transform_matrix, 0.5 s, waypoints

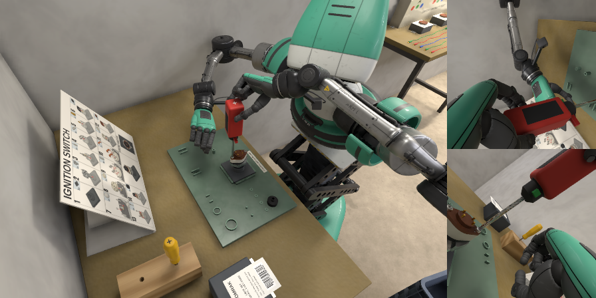R 512 -72 111, 45 40 -80, 21 82 53, 2, tips 17 34 107, 18 59 108, 6 43 74, -10 40 66, -21 39 59. L 432 -23 286, 75 -15 -65, 21 98 2, 36, tips 14 -20 125, 23 -71 125, 6 -71 125, -10 -43 56, -22 -42 51. Base. Camera 735 439 745, -34 -58 -74, -87 50 0
right matrix: -0.870 0.211 0.446 0.512 0.405 0.822 0.400 -0.072 -0.282 0.529 -0.801 0.111; gripper: 0.002; thumb: 0.017 0.034 0.107; index: 0.018 0.059 0.108; middle: 0.006 0.043 0.074; ring: -0.010 0.040 0.066; little: -0.021 0.039 0.059
left matrix: -0.630 0.213 0.747 0.432 0.152 0.977 -0.151 -0.023 -0.762 0.018 -0.648 0.286; gripper: 0.036; thumb: 0.014 -0.020 0.125; index: 0.023 -0.071 0.125; middle: 0.006 -0.071 0.125; ring: -0.010 -0.043 0.056; little: -0.022 -0.042 0.051
base: 0.000 0.000 0.000

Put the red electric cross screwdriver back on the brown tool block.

right ring: -0.010 0.040 0.067; little: -0.021 0.039 0.060
left matrix: -0.629 0.208 0.749 0.432 0.153 0.978 -0.144 -0.023 -0.762 0.024 -0.647 0.293; gripper: 0.021; thumb: 0.017 -0.057 0.113; index: 0.022 -0.052 0.120; middle: 0.006 -0.056 0.120; ring: -0.010 -0.044 0.055
